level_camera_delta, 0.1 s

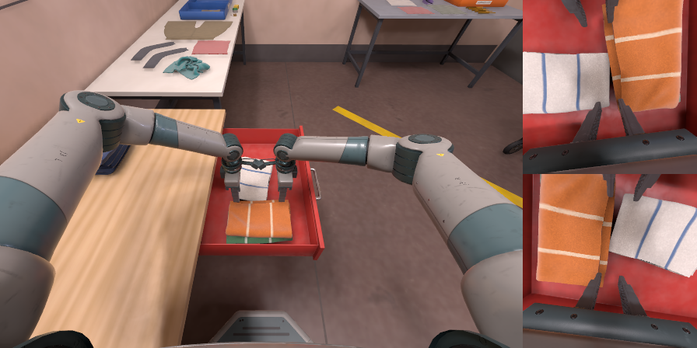R 82 717 488, 0 100 0, -1 0 100, 40. L -100 717 487, 0 100 -1, 1 -1 -100, 40. Base. Head 0 50. Camera 1432, 0 77 64, 100 0 0

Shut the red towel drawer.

R500472503500500500500 L500472503501500500500
